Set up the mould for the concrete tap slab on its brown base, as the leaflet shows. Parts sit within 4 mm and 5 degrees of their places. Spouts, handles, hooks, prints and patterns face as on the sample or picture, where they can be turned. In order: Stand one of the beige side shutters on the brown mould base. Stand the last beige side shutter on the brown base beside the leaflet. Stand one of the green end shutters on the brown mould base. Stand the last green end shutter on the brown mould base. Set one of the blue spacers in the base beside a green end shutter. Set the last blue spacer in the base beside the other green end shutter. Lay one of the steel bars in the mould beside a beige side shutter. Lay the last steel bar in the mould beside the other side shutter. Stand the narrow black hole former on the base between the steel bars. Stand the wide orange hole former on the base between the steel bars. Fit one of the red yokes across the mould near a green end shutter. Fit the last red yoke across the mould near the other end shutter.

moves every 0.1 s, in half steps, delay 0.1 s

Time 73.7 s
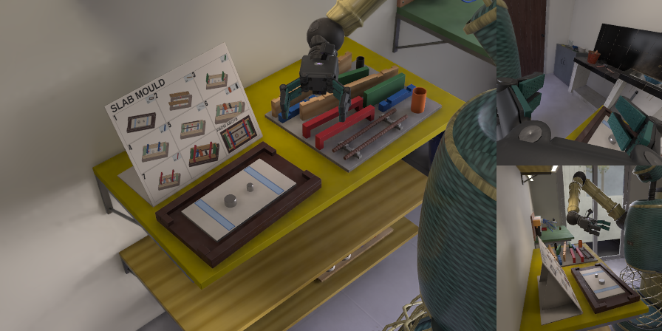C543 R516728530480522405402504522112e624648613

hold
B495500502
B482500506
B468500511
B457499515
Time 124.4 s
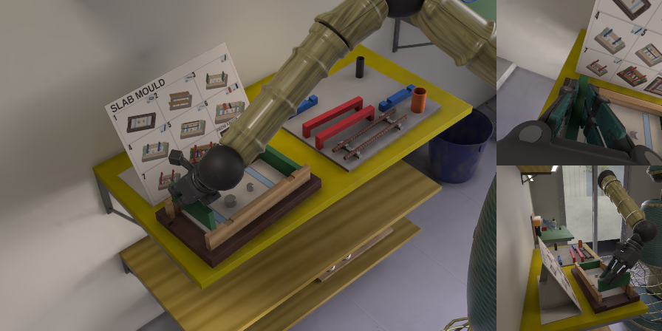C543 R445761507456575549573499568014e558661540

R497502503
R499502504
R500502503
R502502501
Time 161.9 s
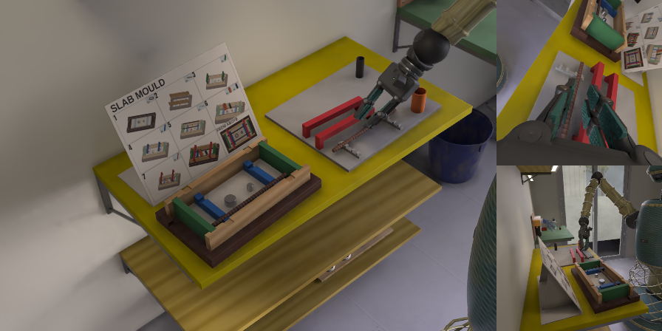C543 R554771578434571475439469573023e675644592

R499510502
R500512500
R500516500
R500518500
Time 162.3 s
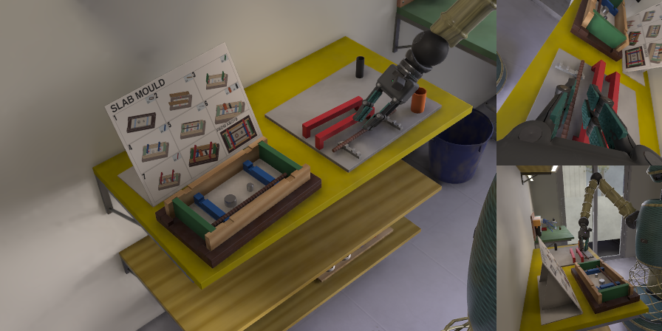C543 R554774578434571475439469573023e675646594

R500518500
R498514499502500501477
R498508499
R501504498
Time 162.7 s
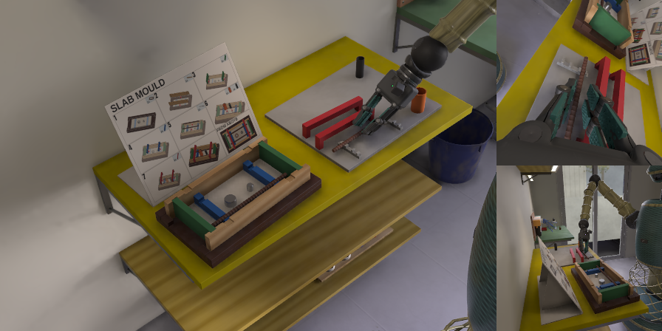C543 R553777578434571475439468572016e675650598

R500502500
hold
hold
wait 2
R498488499
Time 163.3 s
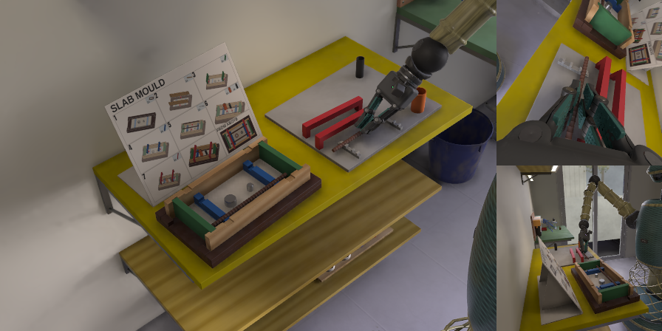C543 R554777578434571475439468572009e675650598

R497470497
R488448492
R475434483
R448438471498498499500
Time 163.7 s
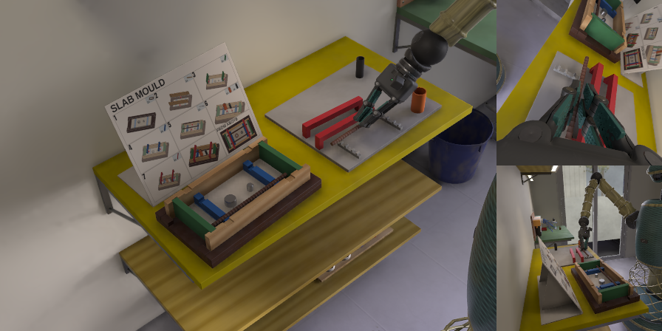C543 R551768577434571475439468572009e673641589

R425450458
R413466451
R411474449
R411480449
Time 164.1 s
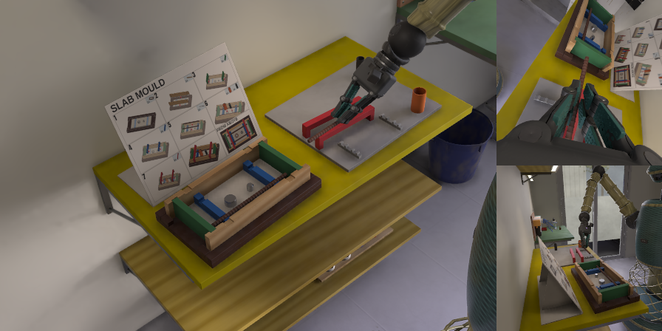C543 R533759567435571474438469572009e656634583

R409486450499498502500
R407490448
R407492448
R407492448500500500500
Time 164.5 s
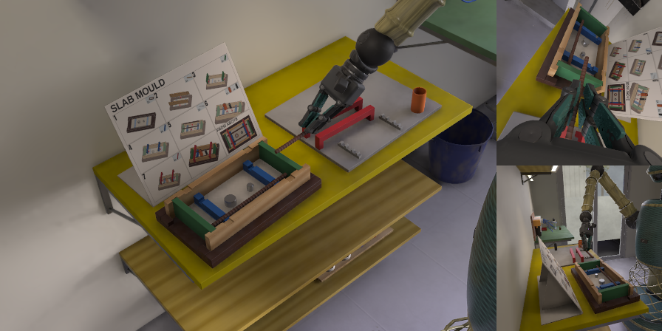C543 R512757555435571473437470572009e637634579

R407494448
R406498447
R407500448499500502500
R409502450499498502500
